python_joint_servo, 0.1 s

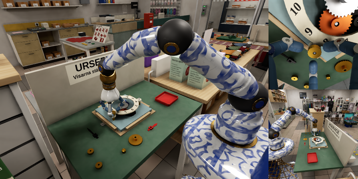R joints -52 49 -39 85 33 58 168, 534 244 69, 0 0 -100, -96 -29 0, 41, tips 0 -28 133, 25 14 133, -25 14 133. Torso joints 524. Base. Camera 11 580 549, 63 -60 -49, -70 -72 -2
arm.servo_j([-0.911, 0.849, -0.679, 1.488, 0.583, 1.011, 2.938])
arm.gripper.move(0.041)
arm.move_thumb(0.000, -0.028, 0.133)
arm.move_index(0.025, 0.014, 0.133)
arm.move_middle(-0.025, 0.014, 0.133)
torso.move(0.524)
base.move(0.000, 0.000, 0.000)

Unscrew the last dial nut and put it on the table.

arm.servo_j([-0.918, 0.847, -0.681, 1.508, 0.594, 0.991, 2.955])
arm.gripper.move(0.031)
arm.move_thumb(0.000, -0.023, 0.133)
arm.move_index(0.021, 0.013, 0.133)
arm.move_middle(-0.020, 0.011, 0.133)
